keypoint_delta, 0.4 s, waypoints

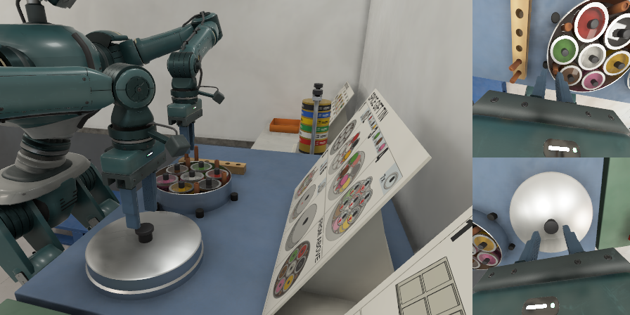R -157 275 454, -1 100 0, -25 0 -97, 45. L -127 272 778, 0 100 0, -26 0 -96, 18. Base. Camera 365, 0 36 93, 100 0 0

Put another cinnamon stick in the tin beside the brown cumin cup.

R500500500499500500499500500 L509487569499499495501499505 B500500500
